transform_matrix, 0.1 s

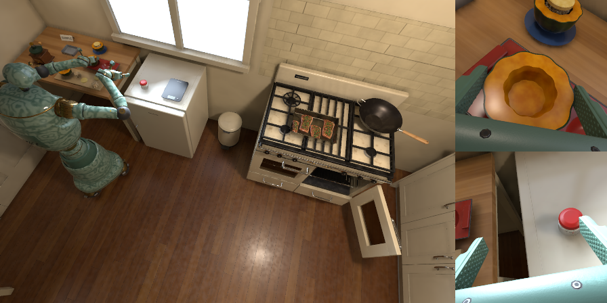R 526 -331 1077, 76 0 -65, 0 -100 1, 110. L 700 74 945, 71 35 -61, 44 -90 0, 101. Base. Camera -561 -1398 2474, 44 8 -90, 26 -96 4
right matrix: 0.647 0.002 0.763 0.526 0.005 -1.000 -0.002 -0.331 0.763 0.005 -0.647 1.077; gripper: 0.110
left matrix: 0.549 0.444 0.708 0.700 0.268 -0.896 0.354 0.074 0.792 -0.005 -0.611 0.945; gripper: 0.101
base: 0.000 0.000 0.000

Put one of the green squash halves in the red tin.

right matrix: 0.646 0.002 0.764 0.527 0.006 -1.000 -0.002 -0.331 0.764 0.006 -0.646 1.076
left matrix: 0.548 0.443 0.709 0.707 0.267 -0.897 0.354 0.077 0.793 -0.005 -0.610 0.920; gripper: 0.098
